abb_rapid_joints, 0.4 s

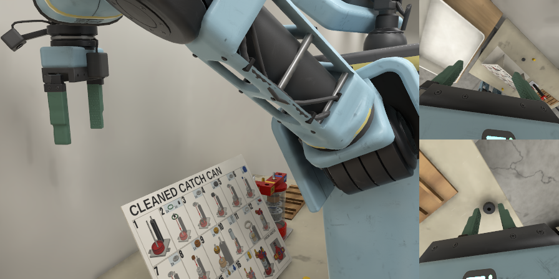R joints 109 104 -126 85 -90 64 3, 206 -695 28, 0 0 -100, -37 -93 0, 40. L joints -20 129 43 98 -55 93 -124, 402 356 411, 0 0 -100, 40 -92 0, 110. Torso joints 516. Base. Camera -50 755 515, 48 -85 -21, -87 -49 -2
T_ROB_R: MoveAbsJ [108.8,104.2,-126.0,84.9,-90.2,64.4,3.3], vmax, fine, tool0;
T_ROB_R: g_MoveTo 39.5;
T_ROB_L: MoveAbsJ [-19.7,128.9,42.8,98.1,-55.4,92.8,-124.5], vmax, fine, tool0;
T_ROB_L: g_MoveTo 110.0;
Set_torso [515.9];
Set_base [0.0,0.0,0.0];

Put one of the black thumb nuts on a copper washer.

T_ROB_R: MoveAbsJ [108.0,102.5,-128.6,83.8,-89.1,61.2,3.1], vmax, fine, tool0;
Set_base [-0.1,-0.1,0.0];
